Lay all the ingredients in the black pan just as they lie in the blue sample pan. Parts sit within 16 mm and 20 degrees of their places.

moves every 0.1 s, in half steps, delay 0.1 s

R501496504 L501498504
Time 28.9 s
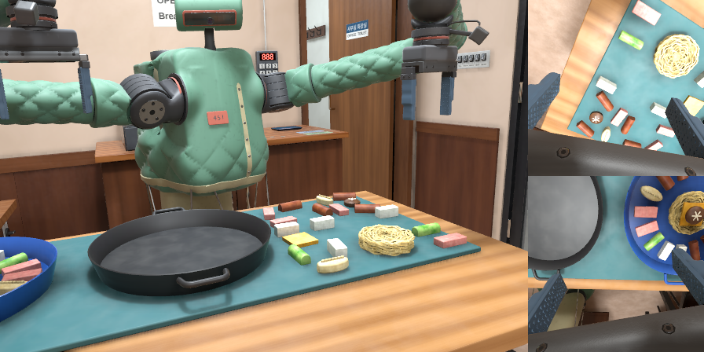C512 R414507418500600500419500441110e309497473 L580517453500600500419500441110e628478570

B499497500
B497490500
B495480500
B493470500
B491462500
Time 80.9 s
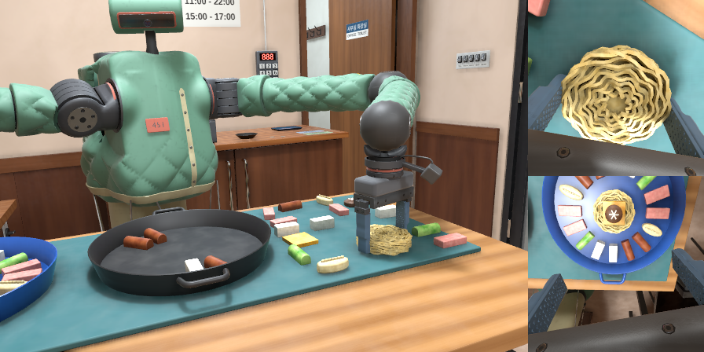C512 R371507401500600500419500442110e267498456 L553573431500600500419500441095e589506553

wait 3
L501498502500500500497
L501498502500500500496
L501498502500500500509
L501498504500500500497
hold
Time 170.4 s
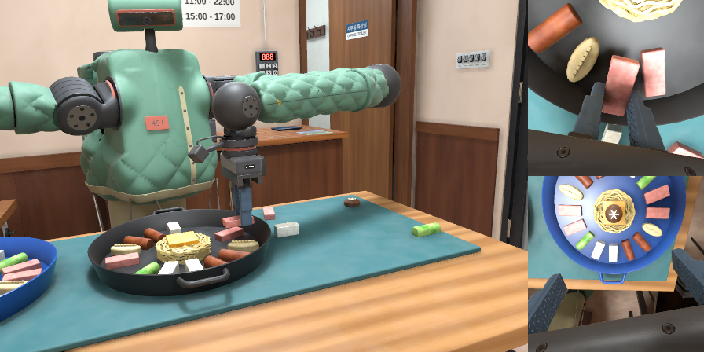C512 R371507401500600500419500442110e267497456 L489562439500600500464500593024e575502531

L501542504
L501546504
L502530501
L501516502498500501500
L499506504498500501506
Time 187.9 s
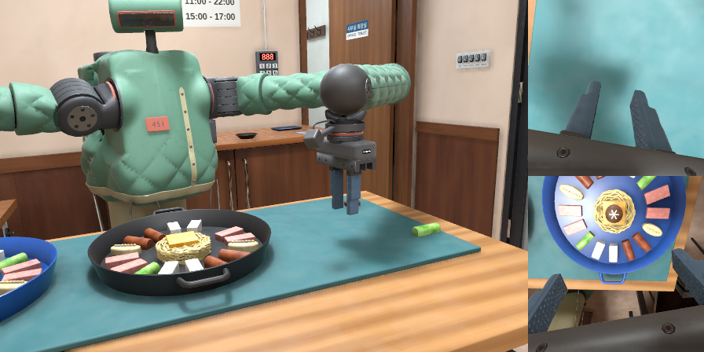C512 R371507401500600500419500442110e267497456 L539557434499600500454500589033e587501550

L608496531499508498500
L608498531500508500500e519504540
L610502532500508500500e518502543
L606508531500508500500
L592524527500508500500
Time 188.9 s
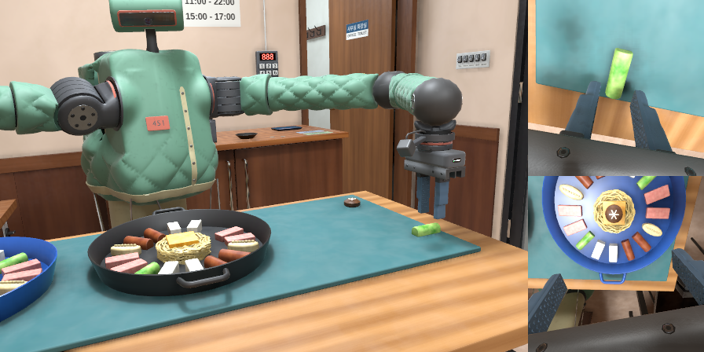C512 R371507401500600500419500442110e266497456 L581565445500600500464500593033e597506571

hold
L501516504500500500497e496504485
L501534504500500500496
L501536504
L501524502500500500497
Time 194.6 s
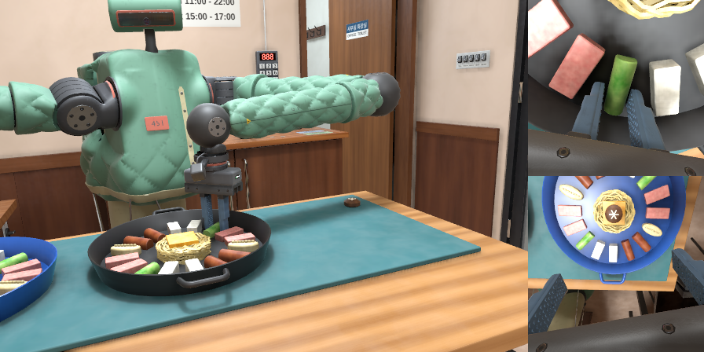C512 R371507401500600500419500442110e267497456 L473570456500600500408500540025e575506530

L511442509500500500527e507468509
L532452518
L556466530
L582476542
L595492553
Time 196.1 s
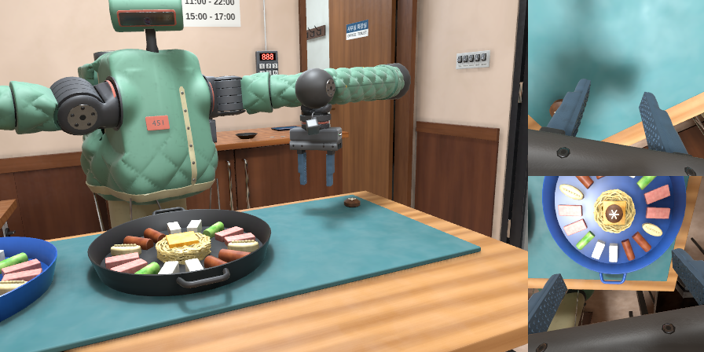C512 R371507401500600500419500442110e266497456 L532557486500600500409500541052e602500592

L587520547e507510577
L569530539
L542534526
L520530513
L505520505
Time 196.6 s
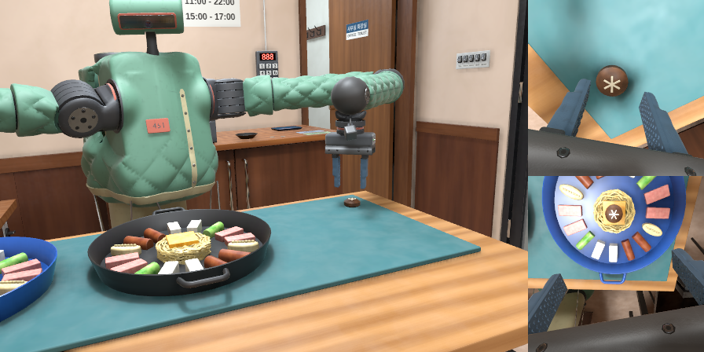C512 R371506401500600500419500442110e267498456 L552563497500600500409500541052e603504612

hold
hold
hold
L501516502500500500497
L500534500500500500496
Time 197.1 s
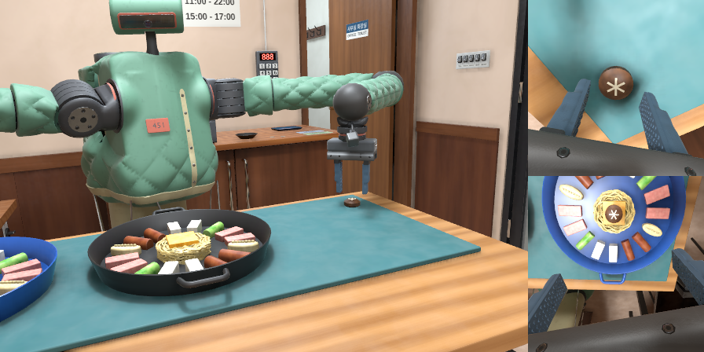C512 R371507401500600500419500442110e267498456 L552565497500600500409500541052e604505612

L500536500
L501524502498500501497
L501512502
L499506502500500500497
hold
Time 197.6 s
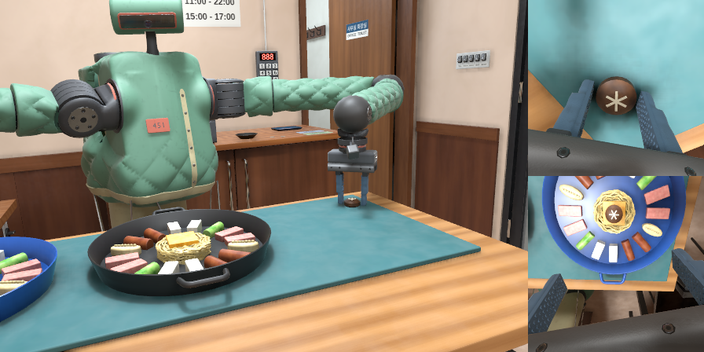C512 R371507401500600500419500442110e267498456 L552573497500600500409500541046e604508612

L501500502500500500497
hold
L501498504498500501497
hold
hold
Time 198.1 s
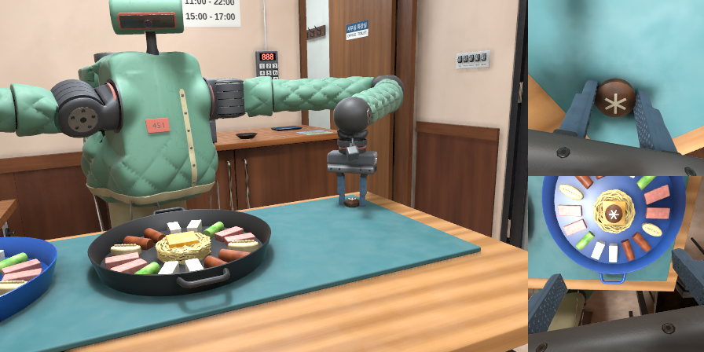C512 R371507401500600500419500442110e267498456 L552573496500600500409500541039e604508612

L501470502
L501442502
L496428499e498468486
L488434495
L472444481
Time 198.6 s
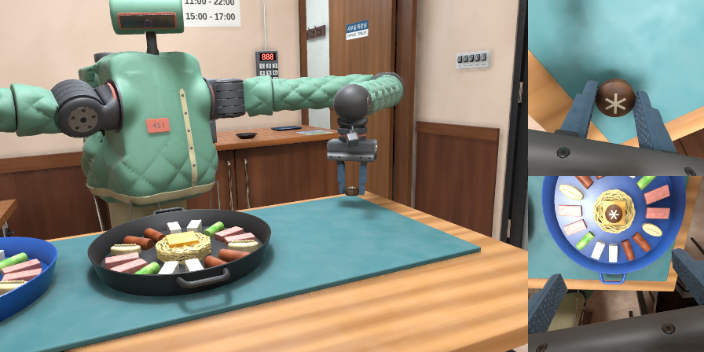C512 R371507401500600500419500442110e267498456 L552564496500600500409500541038e604505612

L451460466500498500500
L430476449
L415490438500498500500e485492386
L407498434500496500500e482494381
L408498436e476492382
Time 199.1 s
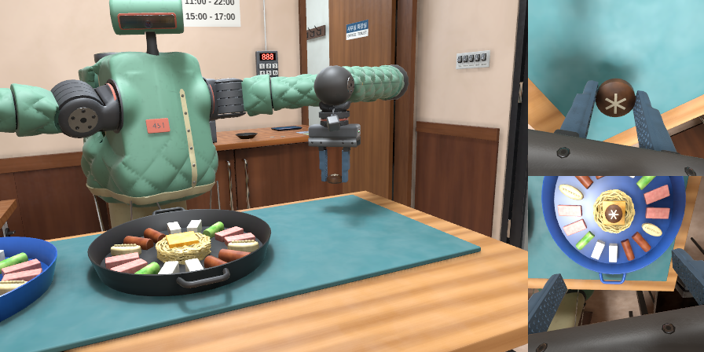C512 R371507401500600500419500442110e267498455 L538556486500600500408500540038e602500594

L408498436500498500500
L410498438500498500500
L408496436498496501500
L410498436498496501500e455498388
L407498434e448498386
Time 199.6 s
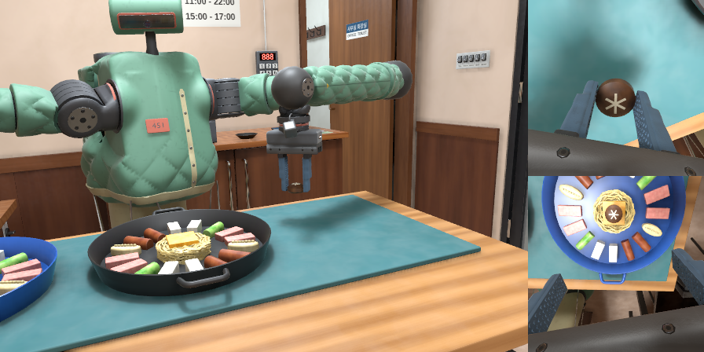C512 R371507401500600500419500442110e267498455 L514556468500600500407500537038e594499565

L407496432500498500500e442500385
L405496435498496501500e439502392
L405498435498496501500e434500396
L407496434
L407496434500498500500
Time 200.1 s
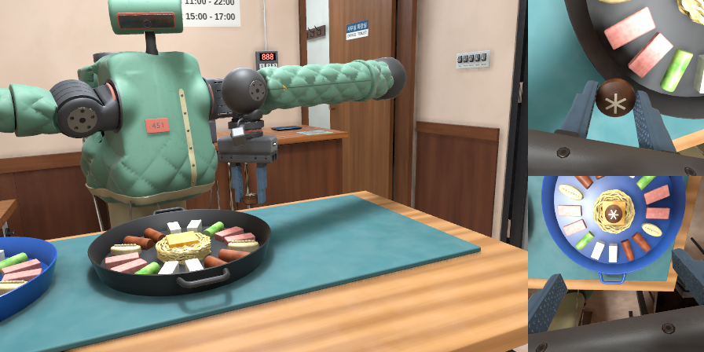C512 R371507401500600500419500442110e267498455 L489556450500600500406500534038e580497538

L409498434498496501500
L412500437498496501500e422508413
L423502446e428502426
L439502459498498501500
L462504473
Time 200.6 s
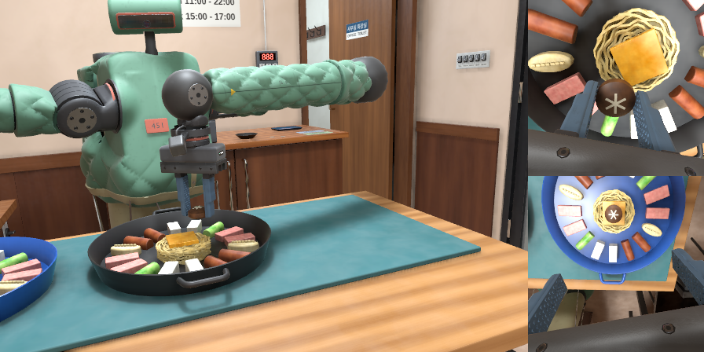C512 R371507401500600500419500442110e267497455 L466556433501600500405500532038e561497516

L482504488
hold
hold
hold
hold
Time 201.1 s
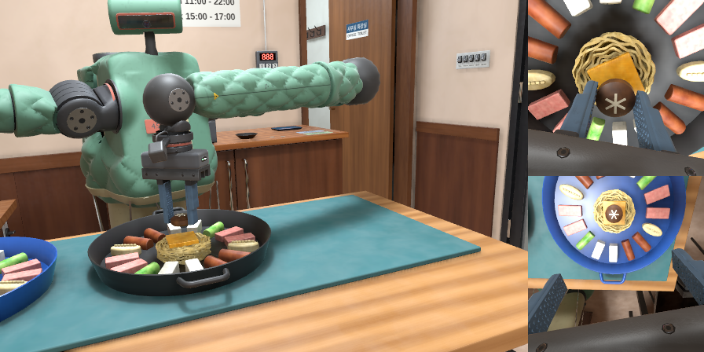C512 R371507401500600500419500442110e267497455 L461558429500600500405500531038e557498512

L499512502
L499526502
L501528504
L503520503
L501508504
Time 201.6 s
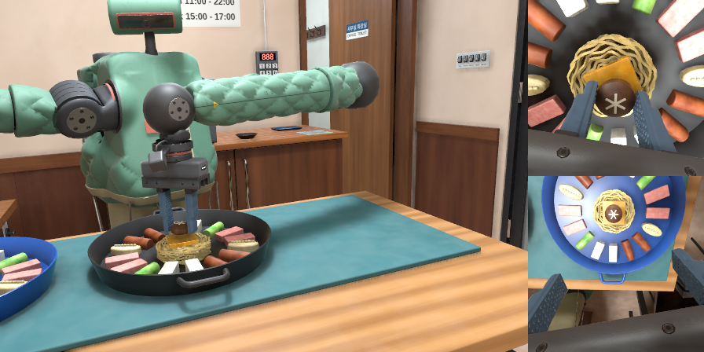C512 R371507401500600500419500442110e267497455 L461562429500600500405500531038e557501512

L499502502500500500511
hold
hold
L501498504
hold
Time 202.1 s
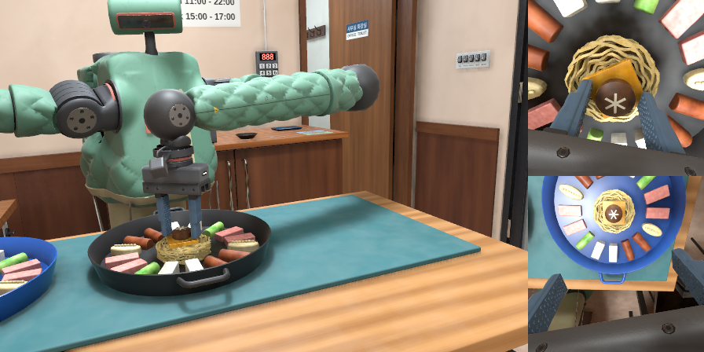C512 R371507401500600500419500442110e267498455 L461564429500600500405500531049e556502511

hold
L501496502
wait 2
L501460502
L501426504e490466494
L499410504e491456496
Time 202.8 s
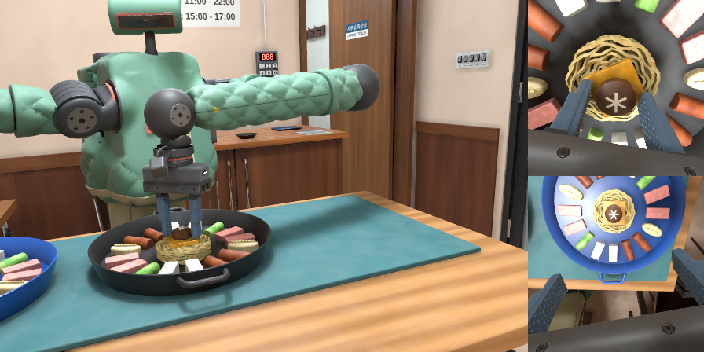C512 R371507401500600500419500442110e267498455 L461562429500600500405500531049e557501512

L498416507e491462496
L495424518e496468501
L491432536e499470504
L483440559e505474509
L477444577e508474512
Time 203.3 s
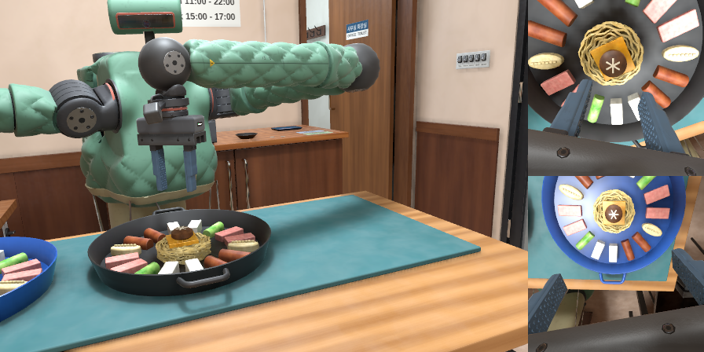C512 R371507401500600500419500442110e267497455 L460541432500600500405500531049e557489513

L476450579e508476512
L478460570e505480509
L486470547e501488504
L492478525
L499488511
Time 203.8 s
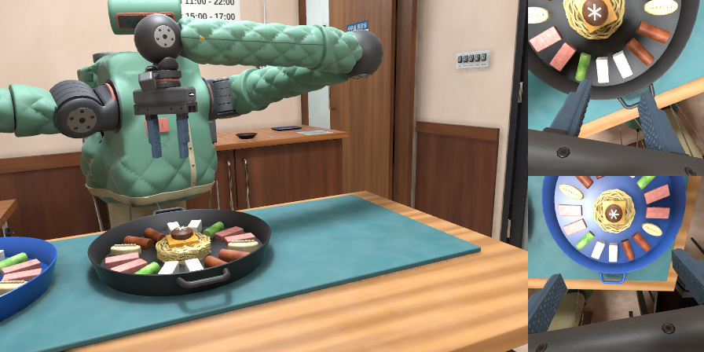C512 R371506401500600500419500442110e267497455 L454530449500600499405501531049e560482518

hold
L501498504
hold
hold
hold
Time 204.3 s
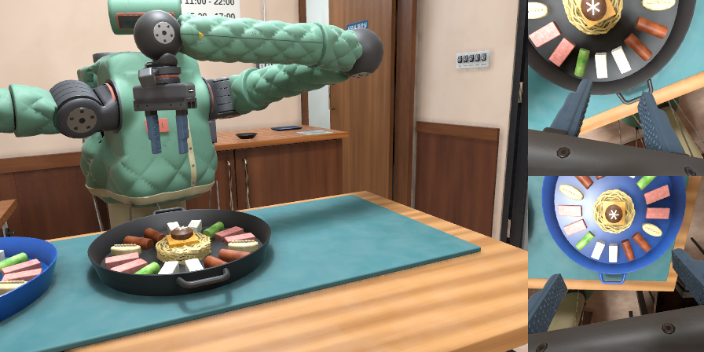C512 R371507401500600500419500442110e267497455 L454529450500600500405500531049e560481518

hold
hold
hold
hold
hold
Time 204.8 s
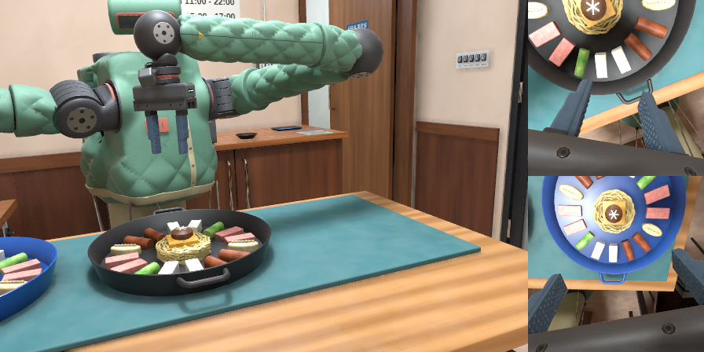C512 R371507401500600500419500442110e267497455 L454529450500600500405500531049e560481518

done
